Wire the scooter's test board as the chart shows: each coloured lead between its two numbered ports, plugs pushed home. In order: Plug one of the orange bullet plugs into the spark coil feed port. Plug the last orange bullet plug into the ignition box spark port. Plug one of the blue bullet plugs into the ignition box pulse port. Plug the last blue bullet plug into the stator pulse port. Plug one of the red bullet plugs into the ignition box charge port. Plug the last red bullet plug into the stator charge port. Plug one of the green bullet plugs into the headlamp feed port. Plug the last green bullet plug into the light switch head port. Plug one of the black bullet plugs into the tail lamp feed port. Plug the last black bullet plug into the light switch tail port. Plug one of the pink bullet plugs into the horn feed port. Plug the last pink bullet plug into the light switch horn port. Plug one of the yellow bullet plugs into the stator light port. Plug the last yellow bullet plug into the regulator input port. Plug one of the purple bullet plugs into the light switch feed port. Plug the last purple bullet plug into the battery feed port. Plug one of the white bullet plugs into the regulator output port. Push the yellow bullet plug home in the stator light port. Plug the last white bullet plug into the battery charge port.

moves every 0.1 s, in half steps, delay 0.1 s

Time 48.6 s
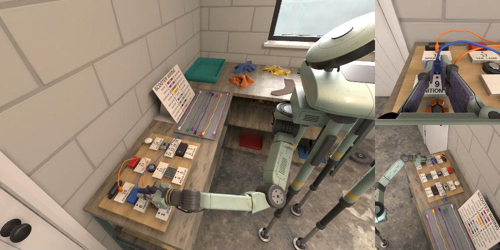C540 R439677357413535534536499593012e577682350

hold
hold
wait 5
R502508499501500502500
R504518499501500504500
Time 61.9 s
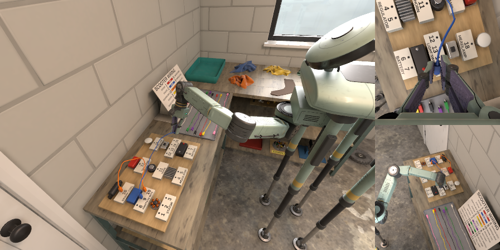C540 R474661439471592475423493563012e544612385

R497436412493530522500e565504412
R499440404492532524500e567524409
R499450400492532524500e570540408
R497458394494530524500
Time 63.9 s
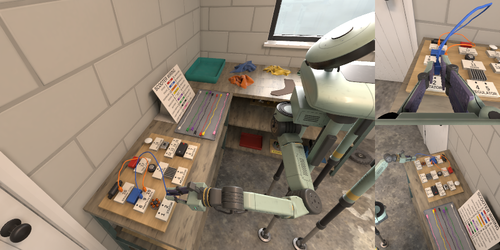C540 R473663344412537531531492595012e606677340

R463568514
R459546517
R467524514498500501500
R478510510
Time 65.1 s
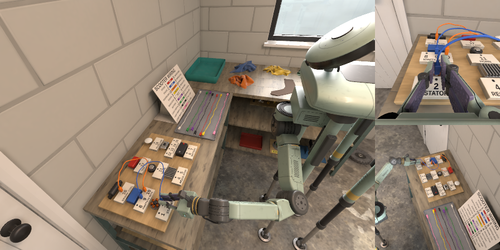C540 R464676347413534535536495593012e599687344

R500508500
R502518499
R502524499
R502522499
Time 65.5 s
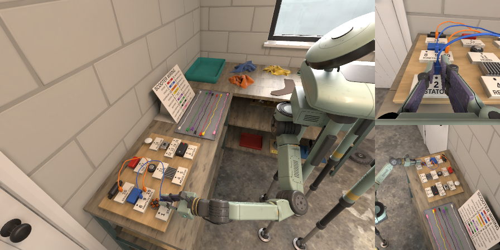C540 R464679347413534535536495593012e600688345

R500522500
R500526500
R498528501
R498532501
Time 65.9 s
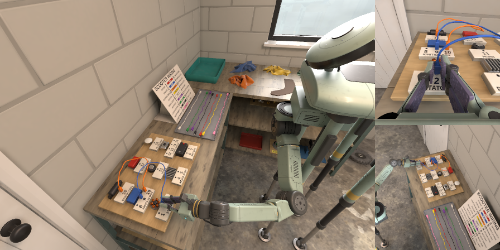C540 R464682347412533535536496593012e601691346

R497530503
R497522503
R497508503
R497498503
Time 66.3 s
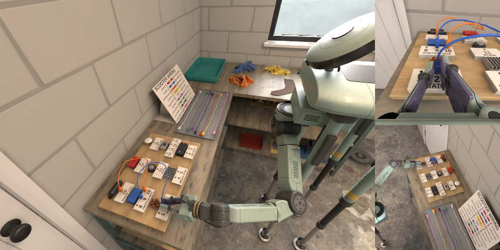C540 R464683347412532535536496593012e601692347

R499496503
R499496503
hold
hold
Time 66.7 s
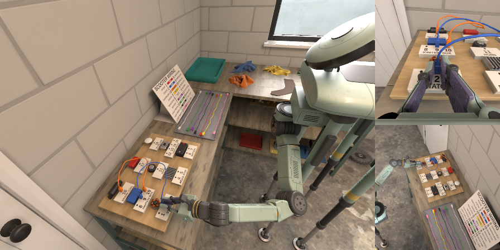C540 R464683347413535535536495593012e600690346

R500500500501500502510
R500502500501500502508
hold
hold
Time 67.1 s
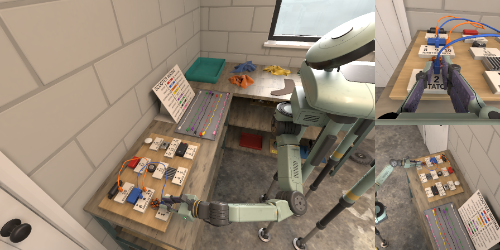C540 R464683347413534535536495593020e601691346

hold
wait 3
R513496495
R528488490
R549470482
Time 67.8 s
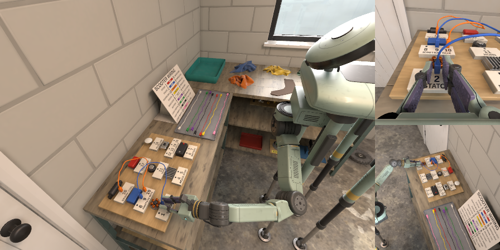C540 R465682347413534535536495593020e603691346

R561452481
R560430490495504498500
R547414506490508495500
R530406523485514493500
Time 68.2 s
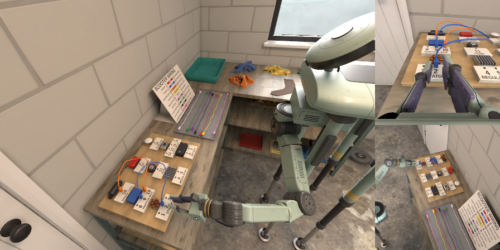C540 R476674344413535535536496593020e609689344

R520406537477520489500
R515414552472524489500
R515424565470524488500
R520446578470524488500
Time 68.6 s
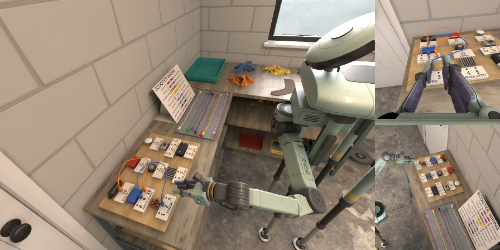C540 R481655351420546539547507588020e607672338

R523460590469524486500
R525476595469524486500
R525488597472524487500
R528496603470526488500
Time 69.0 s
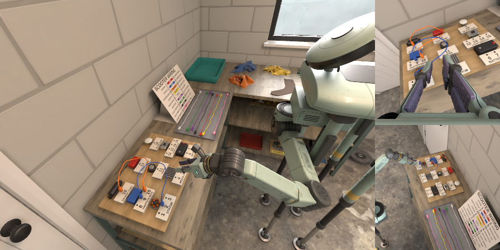C540 R486646371433563539564522574020e602654336

R527500601470524488500
R528500603469524486500
R526502599471524485500
R526502599472524487500
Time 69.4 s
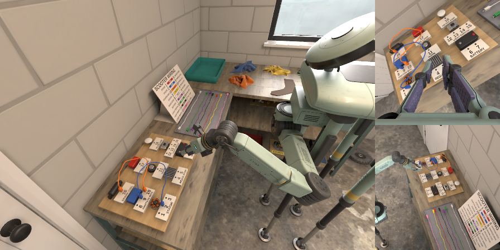C540 R491646392446577534578529556020e594641337

R526502599470524488500
R526500599469524486500
R528500603469526486500
R526500599472524487500
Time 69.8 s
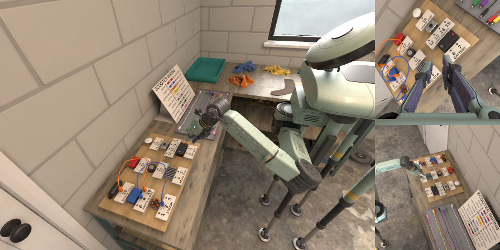C540 R497646412460588524588531535020e582626344

R528500598472524487500
R528502598470524488500
R526506599470524488500
R526510599469524486500e412468584
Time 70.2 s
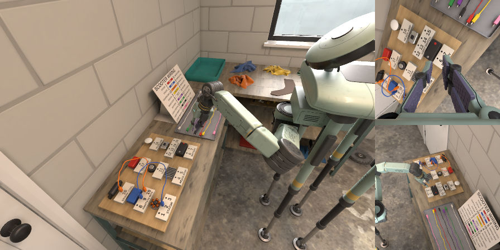C540 R502646433471595510595528512020e567613357

R525518595471524485500e410482591
R524534593470524488500e420482594
R522546583470522488500
R521560573470524488500
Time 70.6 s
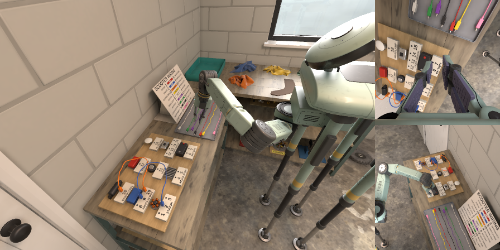C540 R507652452480598493598519491020e551609377

R517570564472524487500
R514580555472522489500
R512582545475520490500
R510576533480516492500
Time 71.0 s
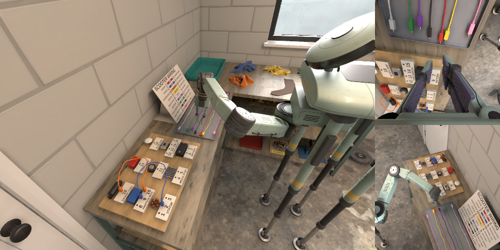C540 R511666465487596475596506473020e540610394

R508564527487512494500
R504542518494506496500
R503524509
R501512504500502500500
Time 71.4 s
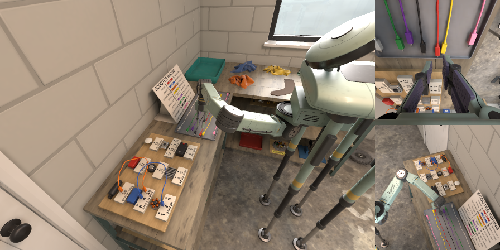C540 R512678470489594468594499466020e536614401

hold
hold
hold
R506506504507500497492
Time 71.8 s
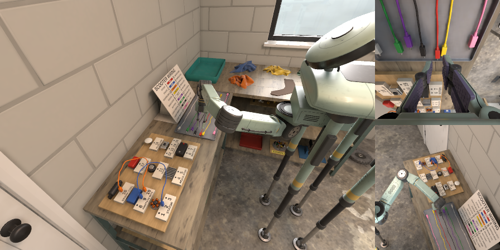C540 R512679470488594468594499465020e536614401

R514516510515502494500
R523526515524506491500
R528532519529508487500
R528534519531508486500
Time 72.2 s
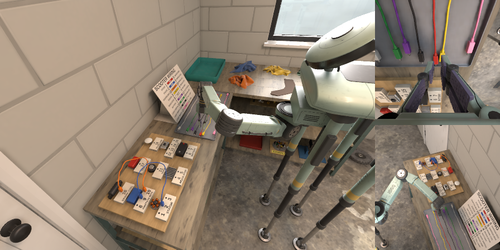C540 R516683472492598480593500462012e536620395

R525536516527508488500
R517534511519504493500
R508532505509502497500
R503524501
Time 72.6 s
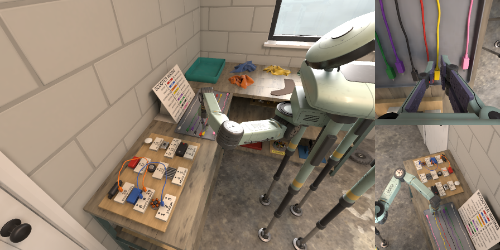C540 R520690475498600496591500458012e536628388

R500514500
R500506500
R500502500500500500488
R498500501
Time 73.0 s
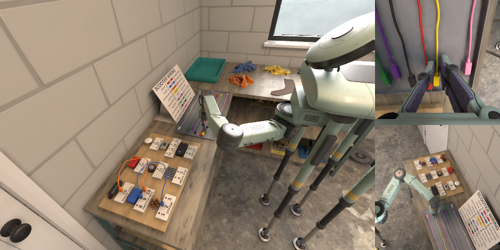C540 R520692475498600497591500458012e536629388

R496500501
hold
hold
hold
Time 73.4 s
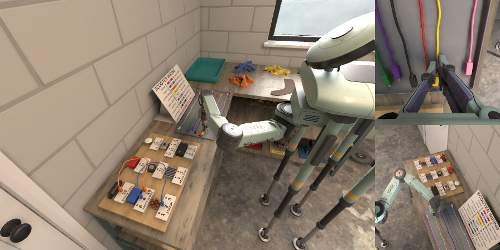C540 R520692476498600497591500458003e536629389

hold
hold
hold
R504498499
R507498497
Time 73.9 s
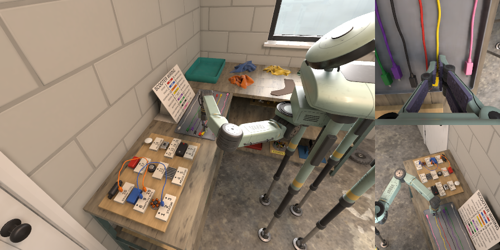C540 R520692476498600497591500458003e536629388

R513498495
R515498494
R517500494
R515502494500500500511
